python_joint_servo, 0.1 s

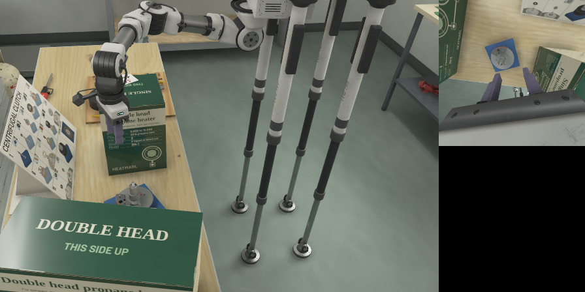R joints -8 105 -93 70 -76 91 51, 691 433 293, 1 1 -100, 46 -89 0, 46. Torso joints 676. Base. Camera 556 1378 1035, -14 -76 -64, -99 13 6
arm.servo_j([-0.145, 1.825, -1.627, 1.221, -1.325, 1.591, 0.884])
arm.gripper.move(0.046)
torso.move(0.676)
base.move(0.000, 0.000, 0.000)

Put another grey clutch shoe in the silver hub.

arm.servo_j([-0.047, 1.883, -1.582, 1.295, -1.280, 1.639, 0.889])
